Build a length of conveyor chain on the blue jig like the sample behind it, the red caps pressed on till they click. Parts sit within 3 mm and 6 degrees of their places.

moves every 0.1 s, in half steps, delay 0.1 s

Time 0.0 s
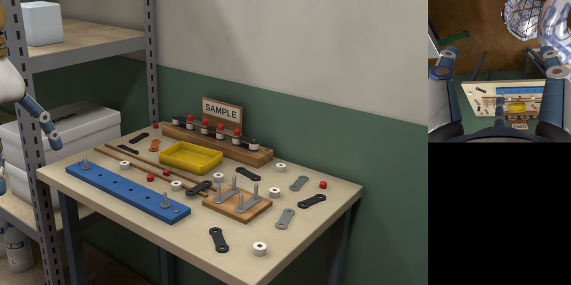C524 R426573399499600500469500595142t500418647i571541647m429541647e353484424

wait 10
R500498500t500506500i495497500m505497500
Rt500512500i490494500m510494500
R500498500i490494500m510494500
Rt500509499i491495499m509495499
Rt500506500i491495500m509495500
Rt500505500i490495500m510495500
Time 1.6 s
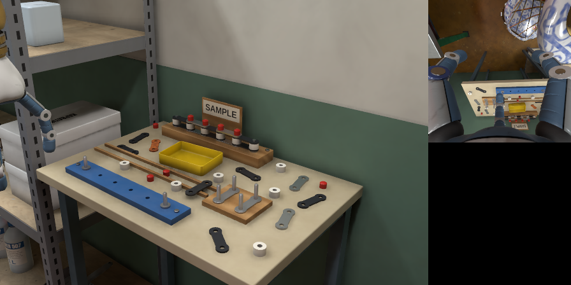C524 R426572399499600500469500595119t500432647i558534647m442534647e353484424

Rt500506500i490494500m510494500
Rt500507500i490494500m510494500
Rt500508500i490494500m510494500 B502498504
Rt500508500i490494500m510494500 B508493514
Rt500508500i490494500m510494500 B516486528
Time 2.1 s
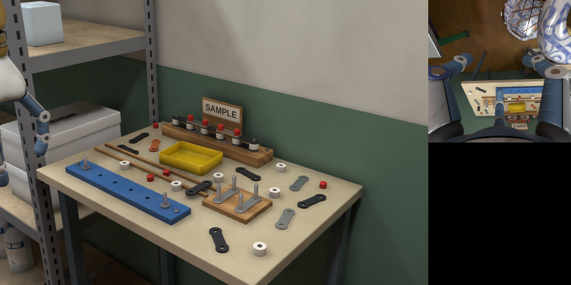C524 R427572400499600500469500595090t500442647i544525647m456525647e353484424

Rt500508500i490494500m510494500 B524480541
Rt500509500i489494500m511494500 B531475552
Rt500509500i489494500m511494500 B537471562
Rt500512500i489494500m511494500 B542468570
Rt500512500i489494500m511494500 B544466573
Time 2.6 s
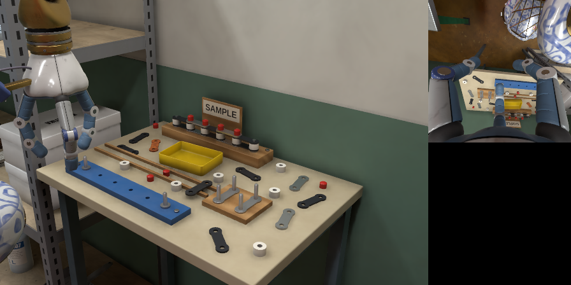C524 R449572409499600500452500587059t500455647i529517647m471517647e369484420

Rt500512500i494496500m506496500 B544465574
Rt500512500i495497500m505497500 B543466572
Rt500512500i496498500m504498500 B541469568
Rt500504500i497499499m502499499 B537472561
Rt500507497i488493495m512493495 B531476552
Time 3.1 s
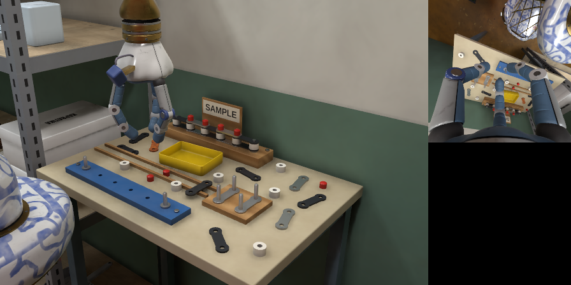C524 R476572430499600500430499571032t500474647i519511647m481511647e397484419

Rt500503500i499499500m501499500 B523481540
Rt500505498i496497498m504497498 B515487527
Rt500510497i490494495m510494495 B507493513
Rt500501501i503502501m497502501
Rt500501500i499500500m501500500
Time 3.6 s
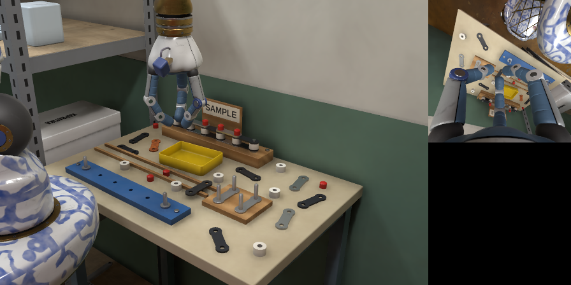C524 R486572441499600500422499563011t500482644i510506643m490506643e410484421

Rt500496503i509505504m491505504
Rt500498501
hold
hold
hold
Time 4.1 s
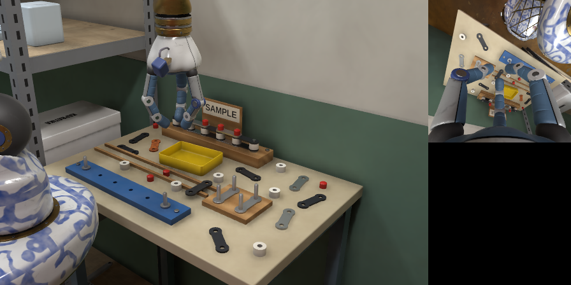C524 R485572440499600500423500563025t500479646i518510646m482510646e410484421

R506502503500506500500
R517504509500516500500
R532508517499530499500
R546514523497542497500
R557522532497554497500
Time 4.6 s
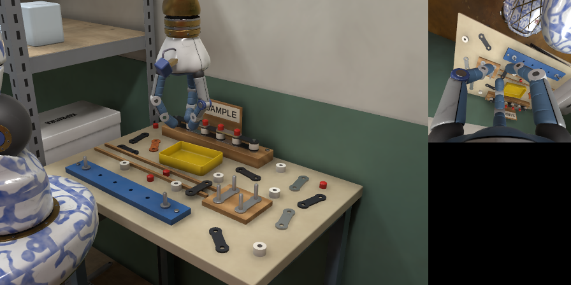C524 R490574443500600499434501575026t500479646i518510647m482510647e414484423

R565530541499564499500
R570538547500572497500
R573546550502576496500
R571554551502578496500e585526536
R568560554503578497500e583532532
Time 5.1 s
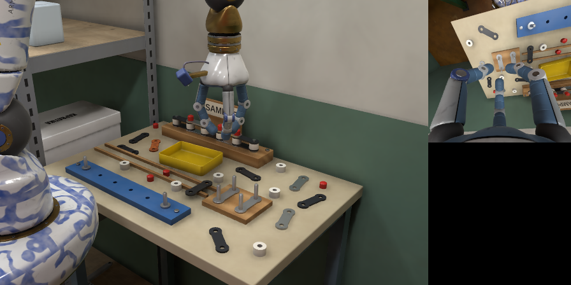C524 R508584454500600497492503600026t500479646i518510647m482510647e434488433

R561560552506576497500e576536530
R552560548504570499500e567536528
R543554542504560499500e556534522
R533546533504548499500e543528518
R522534524503534497500e528520513
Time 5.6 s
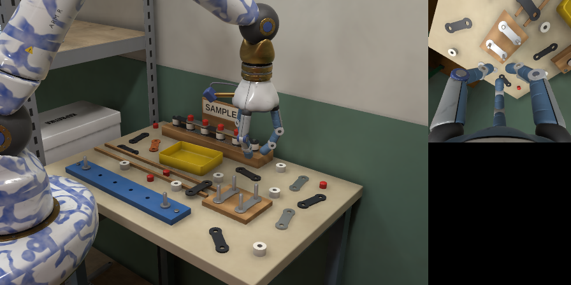C524 R523600467499600499553501585026t500479646i518510647m482510647e455497441

R513518515503520497500e515512505
R505506506501508499500
hold
R499500501
hold
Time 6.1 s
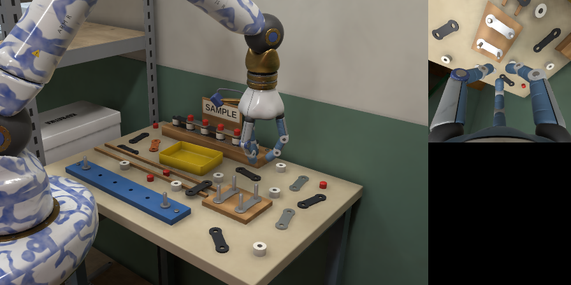C524 R525603470500600500564500577026t500479646i518510647m482510647e459501443

R500502500
R499516499
R497534497
R494552497
R496562498
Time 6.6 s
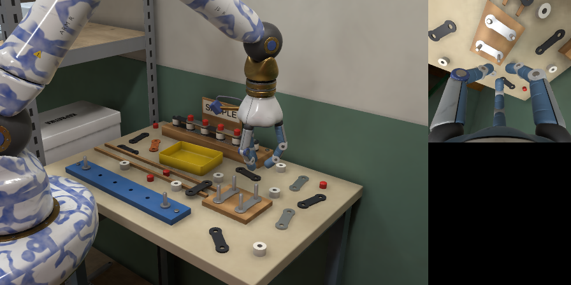C524 R525609469500600500563500577026t500479646i518510647m482510647e460501443

R499564499
R500558500t500502500i498499500m502499500
R500542500t500505500i496498500m504498500
R500524500
R500510500t500505500i496498500m505498500
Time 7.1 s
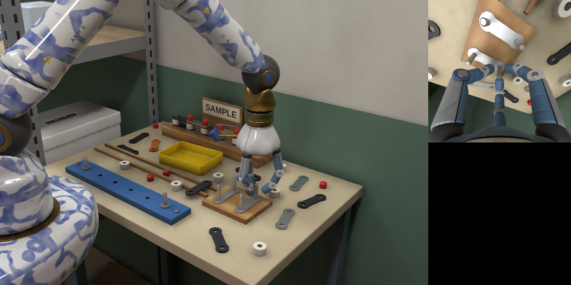C524 R524623469500600500563500577021t500482646i516509647m484509647e466507446

Rt500505500i496497500m505498500
Ri496497500m504497500
Rt500505500i495497500m504497500
Rt500505500i495498500m505497500
Rt500505500i495498500m505497500
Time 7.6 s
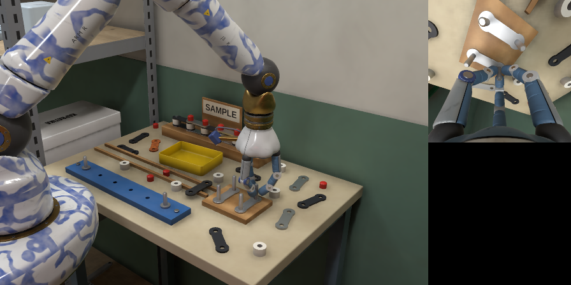C524 R524624469500600500563500577008t500488647i510506647m489506647e467507446

Rt500501499i498499499m502499499
Rt500508495i489493492m512493492
R500502500501500501500t500517489i479487483m522487483
Rt500523485i472484477m528483476
Rm527484477
R500498500i473485479m527484478
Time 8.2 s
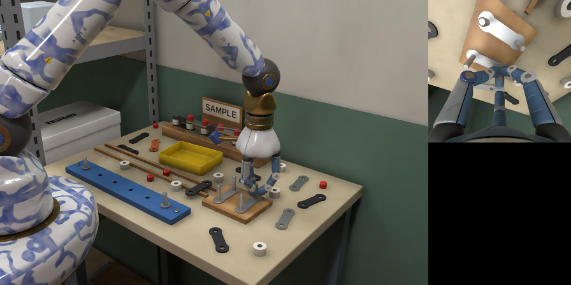C524 R524624469500600500563500577003t500491646i508504646m492505646e467508446

Rt500521487
Rt500517490i479489485m522487484
R500498500t500515492i481490487m520488486
R500482500
R497464500500502500500
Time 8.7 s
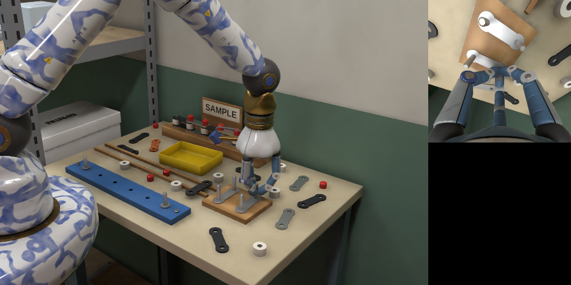C524 R524624469500600500563500577003t500491646i508504646m491505646e467508446

R483450499500516500500t500517490i480490486m521488485
R465446500501532501500t500516491i481490487m520489486
R449454501500546503500t500517490i480490486m521488485
R439472499498554504500t500519488i477488483m523486482
R435486500500556506500t500521487i475487481m526485480
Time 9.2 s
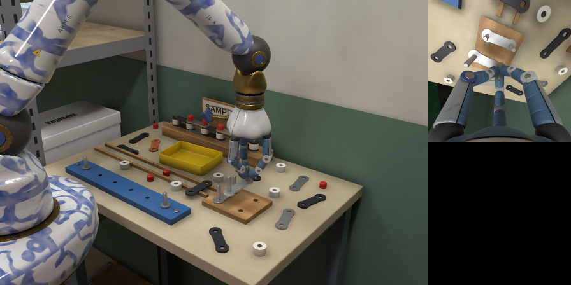C524 R518612469499600501579500562003t500490646i508504646m491505646e457500444

R432492500501558504500t500522486i474486480m527484478
R431496498500558503500
R431498501500558506500
R433498501500556506500
R432498500498556507500
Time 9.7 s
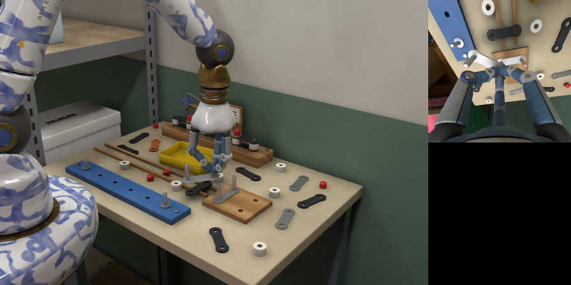C524 R499610470498600502599502513003t500491646i508504646m492505646e444493444

R431498498497558506500
R432498500498558504500
R432498500500558506500
R432500500498556507500
R431506501497550506500
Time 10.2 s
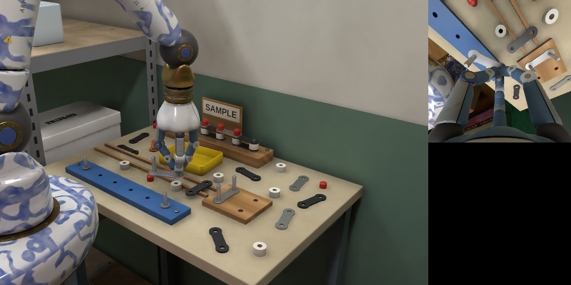C524 R481610470495600503591506459003t500491646i508504646m492505646e433488441

R432512500498542504500
R448520499500526503500
R469524499
R487520501
R496512501
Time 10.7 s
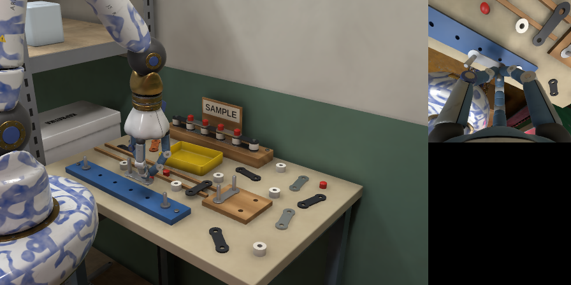C524 R465614470494600503574507433003t500491646i508504646m492505646e428487439

hold
hold
hold
Ri474487480m526483478
hold
hold
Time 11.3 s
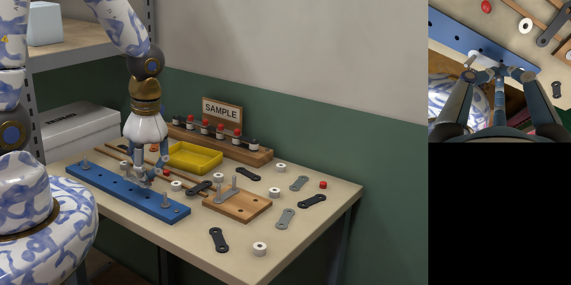C524 R465616470494600503574507434003t500491646i508504646m492505646e429487440

R501512501499502501500
R501524501
R501524501499502501500
R500516500499502501500
R500512500
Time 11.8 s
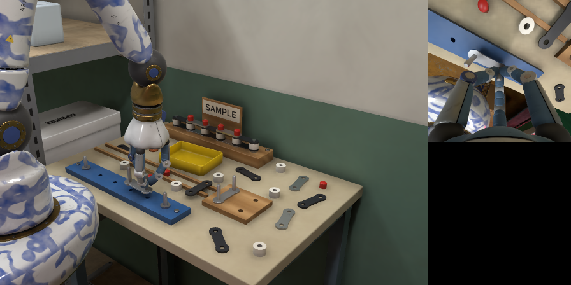C524 R465619470493600502573507433003t500491646i508504646m491505646e432489443

R500512500
R500512500
R500512500t500517490i480490486m521486484
R500508500t500506497i493496496m508495496
R500504500t500499500i501500500m499500500
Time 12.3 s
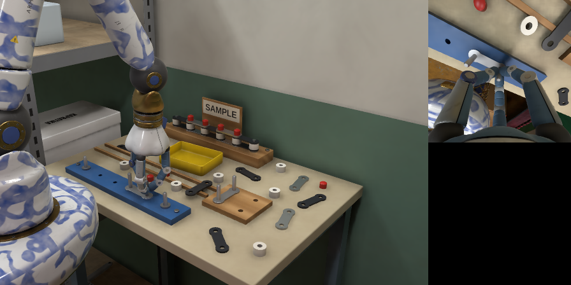C524 R465623470492600502573507432003t500491646i508504646m491505646e434490446

Rt500499500i501501500m499501500
Rt500498500i501501500m498501500
Rt500498500i501501500
Rt500494500i505503500m495503500
Rt500493500i508505500m493504500
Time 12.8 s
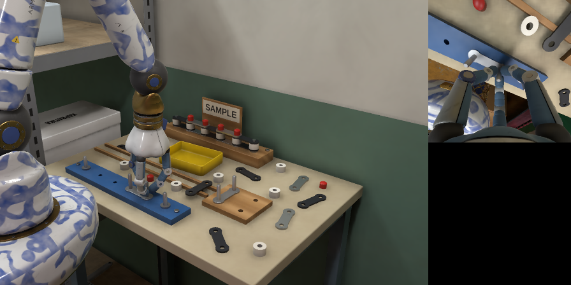C524 R465624470492600502573507432008t500488646i510505646m489506647e435490447

Rt500494500i507505500m494504500
Ri504503500
R500496500m499501500
R501480499
R501462499t500498500i501501501m499500500
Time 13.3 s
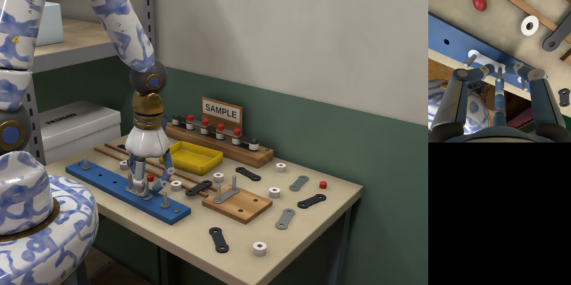C524 R465623470492600502573507432024t500481646i517510646m483510647e435490446

R510448502500492500500
R522446504500478500500t500499500
R536460507501462499500
R546476509501448499500
R552486509501444499500
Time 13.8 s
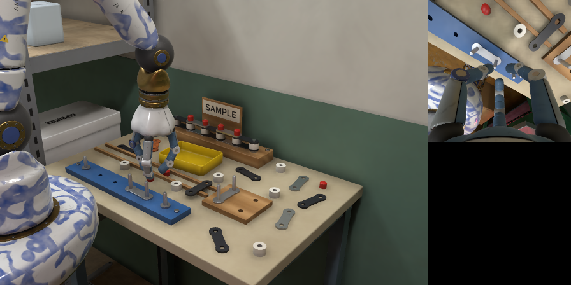C524 R470612471493600502583507445026t500479646i518511647m482510647e429488440

R552492509501442499500
R553496511503442497500
R553498511503442497500
R553498511502442496500
R553498511502442496500
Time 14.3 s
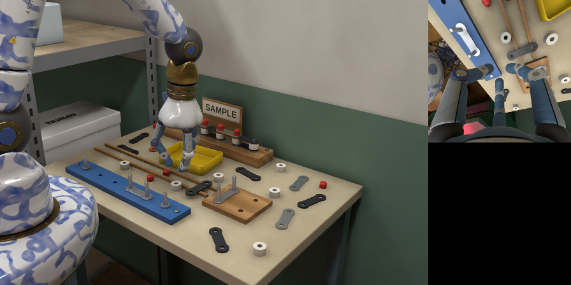C524 R484610474493600500600507496026t500479646i518511647m482510647e437490444

R552498509502442496500
R552498509503442494500
R552498509503442494500
R555500510503442494500
R556504511503444494500
